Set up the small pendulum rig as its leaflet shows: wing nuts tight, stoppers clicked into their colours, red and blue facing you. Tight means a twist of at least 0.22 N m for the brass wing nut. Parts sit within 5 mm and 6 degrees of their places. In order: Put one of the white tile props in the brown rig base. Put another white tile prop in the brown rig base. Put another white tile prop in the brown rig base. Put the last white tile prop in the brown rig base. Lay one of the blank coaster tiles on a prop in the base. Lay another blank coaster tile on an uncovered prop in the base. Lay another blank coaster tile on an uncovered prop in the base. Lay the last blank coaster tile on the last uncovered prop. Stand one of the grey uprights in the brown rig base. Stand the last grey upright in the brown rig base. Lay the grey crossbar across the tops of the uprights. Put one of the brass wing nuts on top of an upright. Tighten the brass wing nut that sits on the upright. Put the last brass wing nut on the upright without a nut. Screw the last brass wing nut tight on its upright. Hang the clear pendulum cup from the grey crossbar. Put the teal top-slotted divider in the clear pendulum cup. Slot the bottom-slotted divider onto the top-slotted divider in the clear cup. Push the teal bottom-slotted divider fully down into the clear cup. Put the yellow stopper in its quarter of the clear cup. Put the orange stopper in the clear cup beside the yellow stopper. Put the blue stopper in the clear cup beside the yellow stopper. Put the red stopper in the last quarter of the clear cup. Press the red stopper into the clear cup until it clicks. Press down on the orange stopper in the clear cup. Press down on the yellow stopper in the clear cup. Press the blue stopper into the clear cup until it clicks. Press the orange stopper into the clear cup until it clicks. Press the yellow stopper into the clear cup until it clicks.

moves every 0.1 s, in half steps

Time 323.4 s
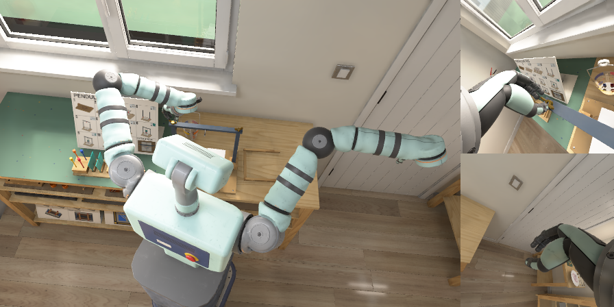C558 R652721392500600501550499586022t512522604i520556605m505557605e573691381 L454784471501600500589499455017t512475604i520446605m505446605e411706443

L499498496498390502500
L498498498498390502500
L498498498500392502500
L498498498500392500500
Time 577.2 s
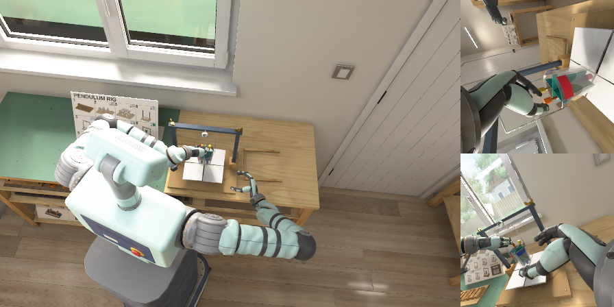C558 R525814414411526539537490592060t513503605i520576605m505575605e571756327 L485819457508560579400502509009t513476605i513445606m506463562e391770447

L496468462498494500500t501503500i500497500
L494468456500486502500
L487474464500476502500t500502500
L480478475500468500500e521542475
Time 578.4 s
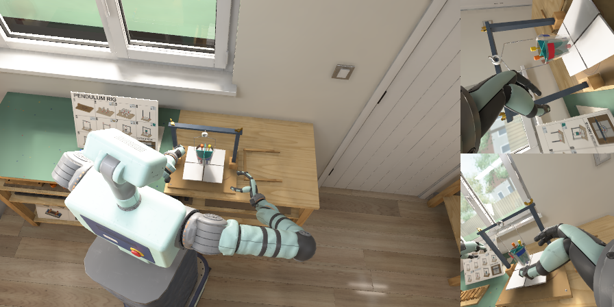C558 R525814414411526538537490592060t513503605i520576605m505575605e571756327 L453813450455563564418500442014t513479605i513442606m506463562e384794428

L398512519502462500500e439526458
L396512521500464500500e438518461
L394514524500464502500e436510463
L394516524500464502500e439506467
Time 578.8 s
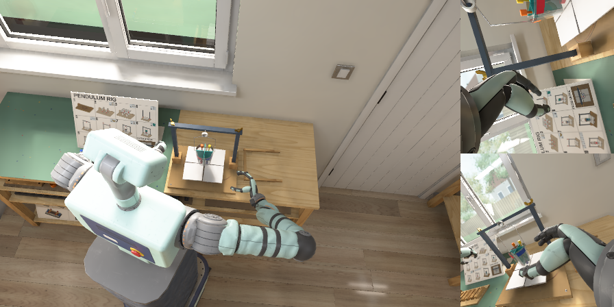C558 R525814414411526539537490592060t513503605i520576605m505575605e571756327 L430817454440563549437500423014t513479605i513442606m506463562e370798419

L396516523500466500500e439500469
L396518523500468500500e439496471
L396518523500466502500e441490472
L396518523500466502500
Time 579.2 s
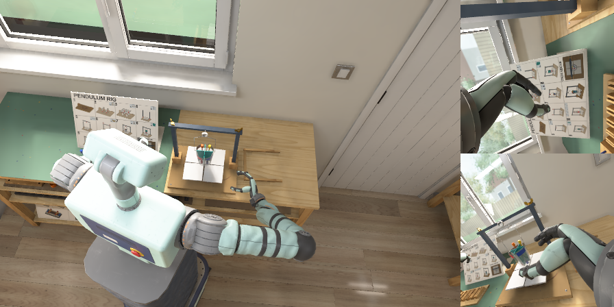C558 R525814414411526538537490592060t513503605i520576605m505575605e571756327 L407821459430563533458500409014t513479605i513442606m506463562e356797413

L396518523500466500500
L396520523500466500500e452482477
L396522523500466500500e457480482
L398522523500466500500e463482483
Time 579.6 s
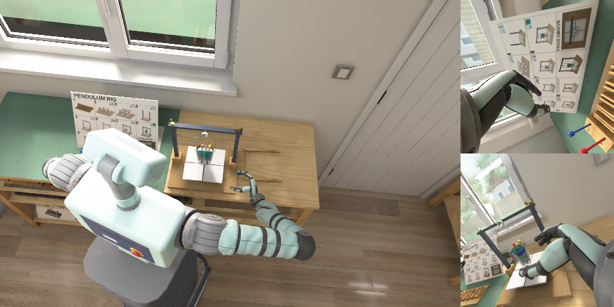C558 R525814414411526538537490592060t513503605i520576605m505575605e571756327 L384826463424564513482499402014t513479605i513442606m506463562e346793408

L400522521500464500500e471486484
L402522518500462500500e478490485
L409522515500462500500e486496488
L415524512500462500500e495500491
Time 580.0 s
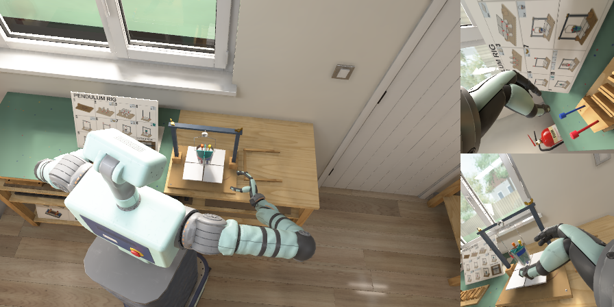C558 R525814414411526539537490592060t513503605i520576605m505575605e571756327 L364832467423564491511499401014t513479605i513442606m506463562e340791405

L425522509500462500500e503506493
L436522505498464500500e512510496
L447524500498464500500e520518497
L457520498500466500500e522520499
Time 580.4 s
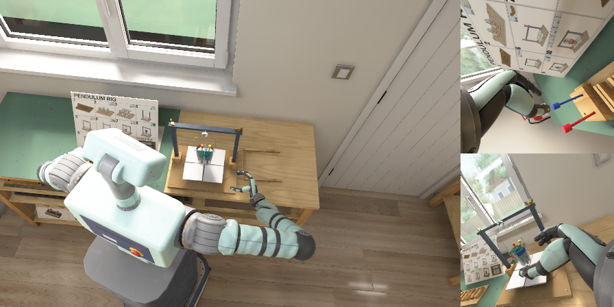C558 R525814414411526539537490592060t513503605i520576605m505575605e571756327 L351837467429563469538497408014t513479605i513442606m506463562e342793403

L475512498500478500500e514512500
hold
hold
hold
hold
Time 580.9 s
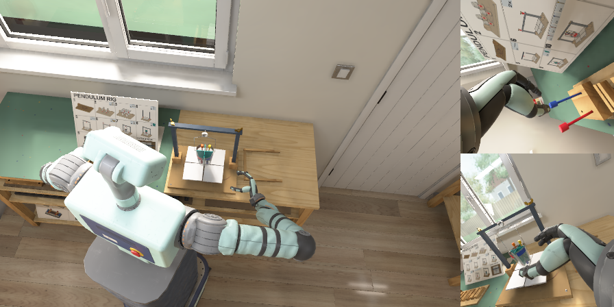C558 R525814414411526538537490592060t513503605i520576605m505575605e571756327 L349838467431563464544497410014t513479605i513442606m506463562e344794403

hold
hold
hold
L502496498
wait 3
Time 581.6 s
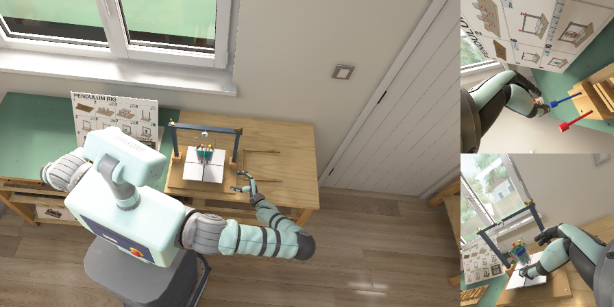C558 R525814414411526538537490592060t513503605i520576605m505575605e571756327 L349838466431563464544497410014t513479605i513442606m506463562e344795403

L489508494502500502500
L478518487
L476518485
L478516487
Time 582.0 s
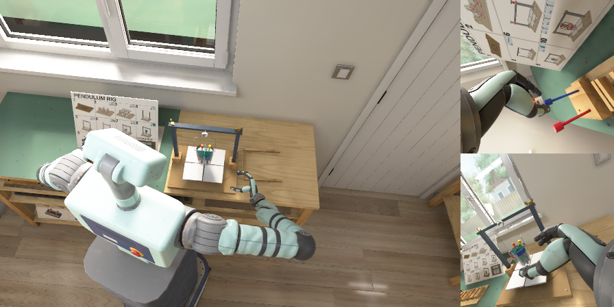C558 R525814414411526538537490592060t513503605i520576605m505575605e571756327 L345842464431563465544498410014t513479605i513442606m506463562e342793402

L480514489
L482512488
L489508492
L495502497
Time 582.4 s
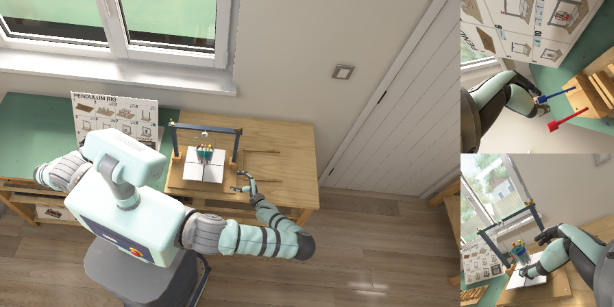C558 R525814414411526539537490592060t513503605i520576605m505575605e571756327 L342845463431563465544498410014t513479605i513442606m506463562e340792401

hold
hold
Lt500495500i500504500
Lt500493500i500506500
Lt500493500i500507500
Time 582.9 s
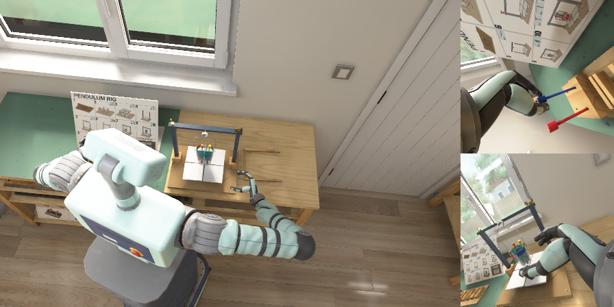C558 R525814414411526538537490592060t513503605i520576605m505575605e571756327 L342845463431563465544498410007t513474605i513447606m506463562e340792401

Lt500494500i501507500
Lt500494500i501507500
Li501506500
Lt500496498i500505498m500500499
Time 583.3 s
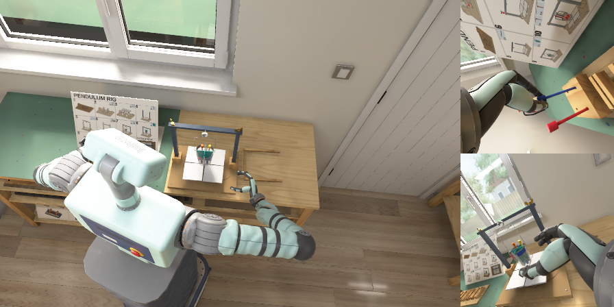C558 R525814414411526538537490592060t513503605i520576605m505575605e571756327 L342845463431563465544498410002t513471606i513451607m506463562e340792401

Lm500500498
hold
Lm500500498
hold
hold
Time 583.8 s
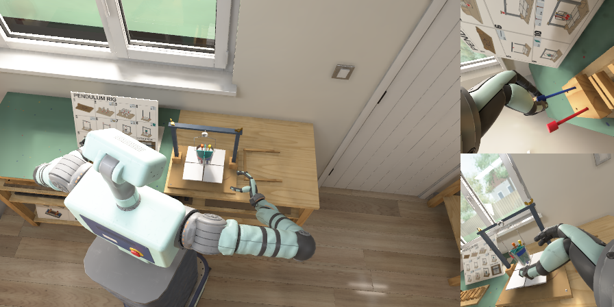C558 R525814414411526538537490592060t513503605i520576605m505575605e571756327 L342845463431563465544498410002t513471604i513451606m506463560e340792401

Lt500498500i500502500
Lt500500501i500501500m500500501
Lt500501500i500499500
Lt500502499i500498499
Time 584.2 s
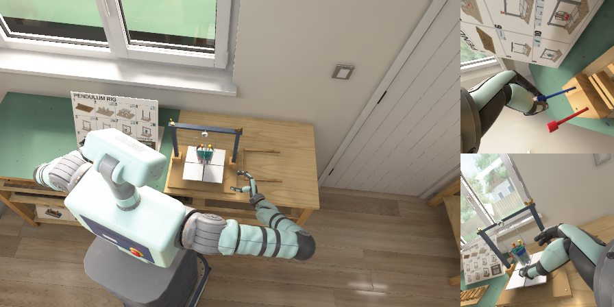C558 R525814414411526539537490592060t513503605i520576605m505575605e571756327 L342845463431563465544498410003t513473605i513451606m506463560e340792401

Lt500502499
Lt500503500i499497500
Lt500504500i499494500
Lt500503500m500500501
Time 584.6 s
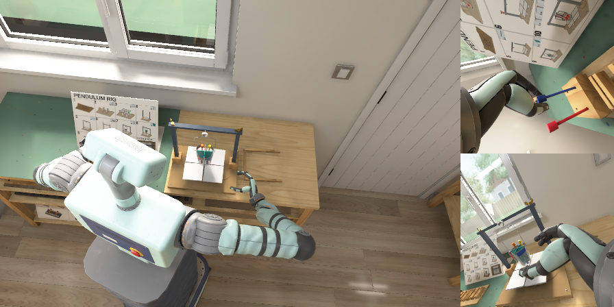C558 R525814414411526538537490592060t513503605i520576605m505575605e571756327 L342845463431563465544498410008t513476604i513447605m506463560e340792401

Li500497500
Lm500500501
L502496500
L506496501m500500501
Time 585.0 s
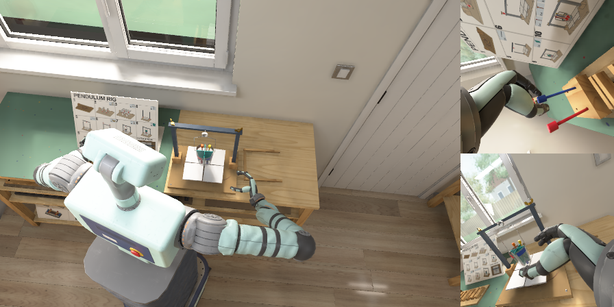C558 R525814414411526539537490592060t513503605i520576605m505575605e571756327 L343845463431563465544498410011t513477604i513444605m506463562e340792401

L506498501
hold
L500498500
Lt500498500i500503500
Lt500495500i500506500
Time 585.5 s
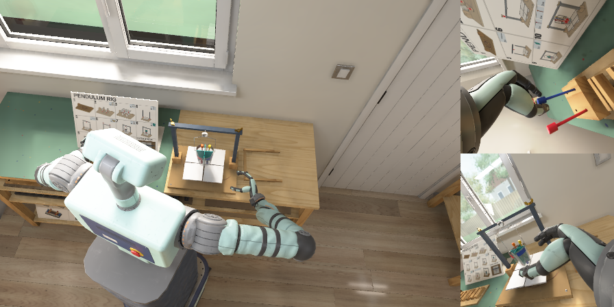C558 R525814414411526538537490592060t513503605i520576605m505575605e571756327 L343845463431563465544498410009t513476604i513446606m506463562e341793401

hold
Lt500496500i501506500
Lt500496500i501506500
Lt500499500i500503500
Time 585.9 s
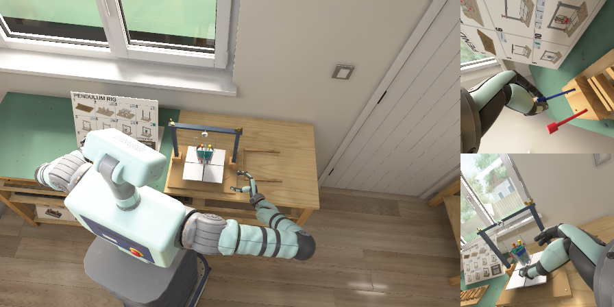C558 R525814414411526538537490592060t513503605i520576605m505575605e571756327 L343845463431563465544498410004t513473605i513451606m506463562e341793401

Lt500497499i500503498m500500499
Lm500500498
hold
Lm500500498
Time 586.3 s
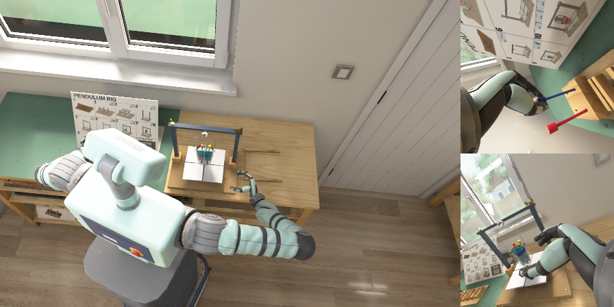C558 R525814414411526538537490592060t513503605i520576605m505575605e571756327 L343845463431563465544498410003t512473604i513451605m506463561e341793401

hold
L500492498
L500474498
L500454498
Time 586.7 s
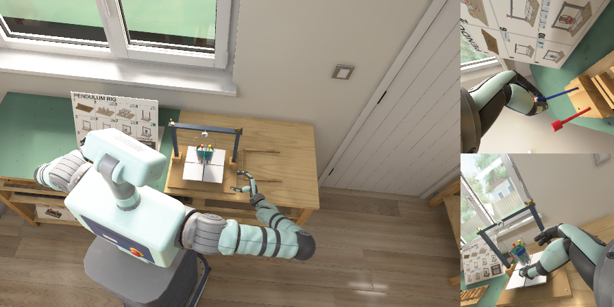C558 R525814414411526538537490592060t513503605i520576605m505575605e571756327 L343841463431563465544498410003t512473604i513451605m506463560e340793401

L504444497500506502500e485490494
L510444497496512503500e484486498
L520454497493522505500
L532466499489530506500
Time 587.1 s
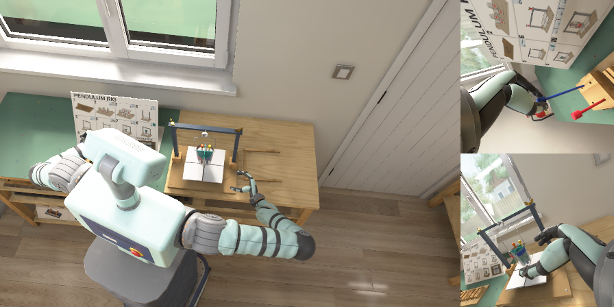C558 R525814414411526539537490592060t513503605i520576605m505575605e571756327 L347831463425560472532496405003t512473604i513451605m506463560e337790400

L548474499488534504500
L562480497490536503500
L576484493492536503500
L586486491492536501500e517504522
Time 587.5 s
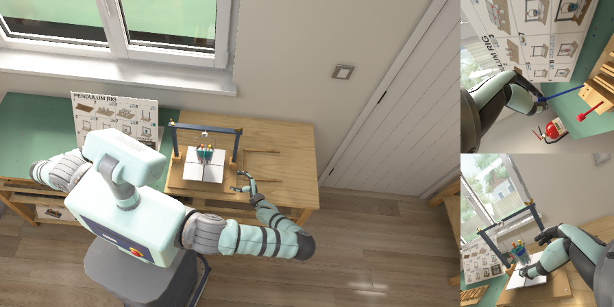C558 R525814414411526539537490592060t513503605i520576605m505575605e571756327 L362827463418557490505489401003t512473604i513451605m506463560e337789402

L594488490492536501500e524508525
L599490487494536499500e534518523
L603490483496534499500e539524521
L604488479498534498500e545524520
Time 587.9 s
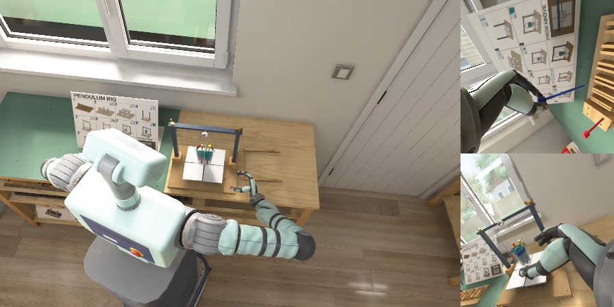C558 R525814414411526538537490592060t513503605i520576605m505575605e571756327 L384825461418557510478485404003t512473604i513451605m506463560e344793407

L604486477498532498500e549524519
L601486475498530498500e553524518
L601486473499530496500e555522518
L601484471501530496500e557520518
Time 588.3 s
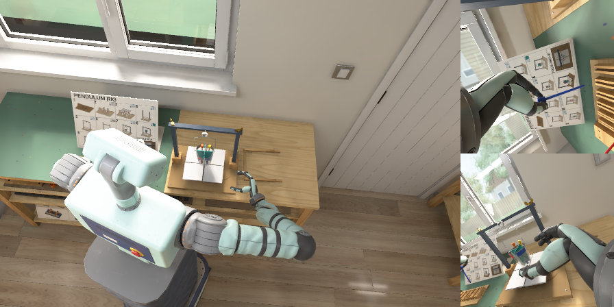C558 R525814414411526538537490592060t513503605i520576605m505575605e571756327 L407822456424558529456485412003t512473604i513451605m506463560e356798411

L599482469501530496500e561518517
L597480470502528498500e563514515
L596478466502528498500e565510517
L596476464503530495500
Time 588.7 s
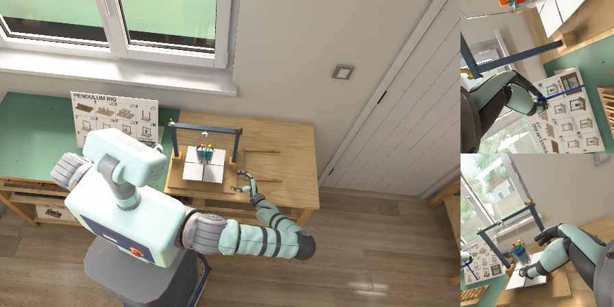C558 R525814414411526538537490592060t513503605i520576605m505575605e571756327 L430818450433558546437487423003t512473604i513451605m506463560e370801415

L594474464503530495500
L593472462504530497500
L592472462506530497500e568494522
L592472462508530497500e569484528
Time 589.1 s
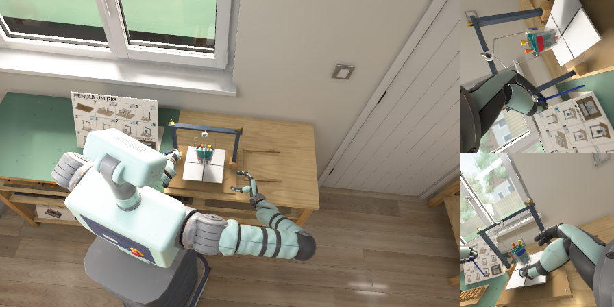C558 R525814414411526539537490592060t513503605i520576605m505575605e571756327 L452812443446557562421492439003t512473604i513451605m506463560e386802418

L592468462508532497500e569478528
L590466463508534497500
L584468465510536497500
L579468470512536498500
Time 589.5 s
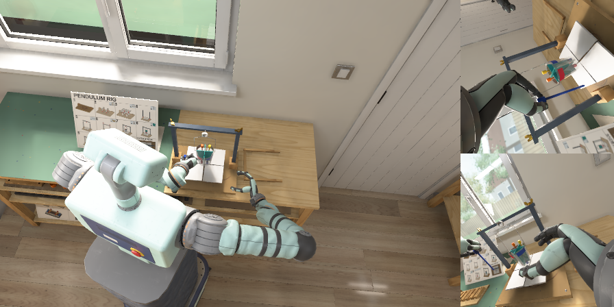C558 R526814414411526539537490592060t513503605i520576605m505575605e571756327 L472805435465552578408496461003t512473604i513451605m506463560e401796424

L571472477512536498500e551446547
L562476485512536500500e544436552
L552480494514536500500e532430552
L543486504514534500500e522426551
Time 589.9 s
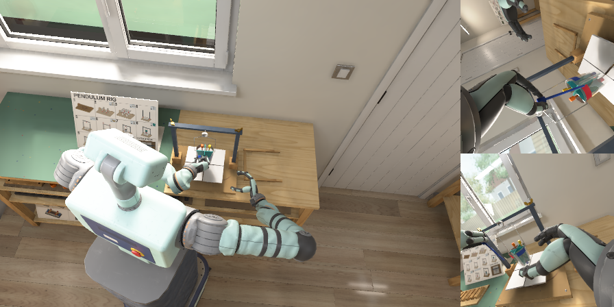C558 R526814414411526539537490592060t513503605i520576605m505575605e571756327 L487801433487542590401499487003t512473604i513451605m506463560e410784434

L531494516514534502500
L520500523515532504500
L509498517508520503500
hold
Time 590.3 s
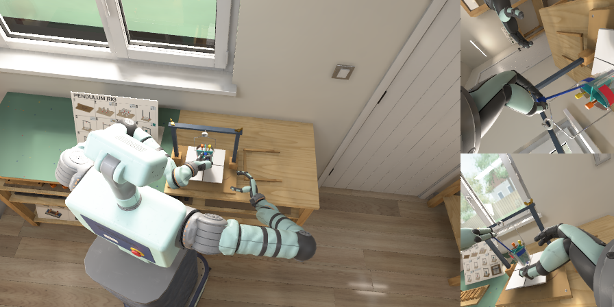C558 R525814414411526539537490592060t513503605i520576605m505575605e571756327 L492800437503534594400497505003t512473604i513451605m506463560e412770443

L498498500
hold
hold
hold
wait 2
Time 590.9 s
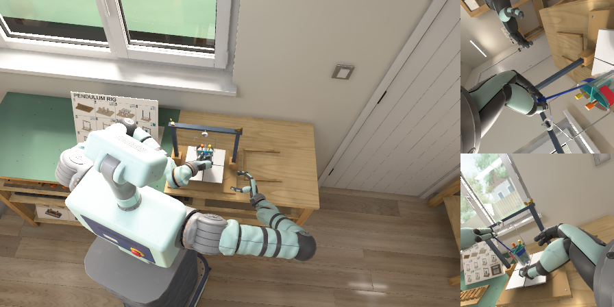C558 R525814414411526539537490592060t513503605i520576605m505575605e571756327 L492801437503535594400497505003t512473604i513451605m506463560e411770443

hold
L496496499
hold
L496498499
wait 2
L502498516494494499500
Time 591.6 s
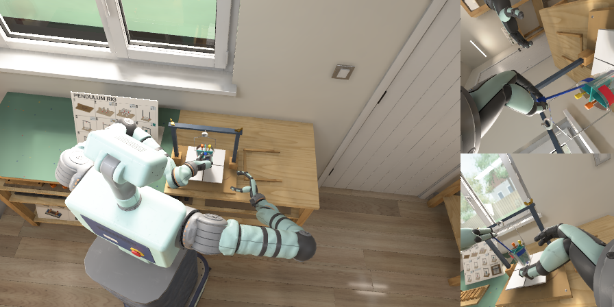C558 R525814414411526539537490592060t513503605i520576605m505575605e571756327 L492801437503535594400497504003t512473604i513451605m506463560e411770443

L507498533488488498500
L508500539484488498500e499482508
L508506539483492496500
L507514535483498496500
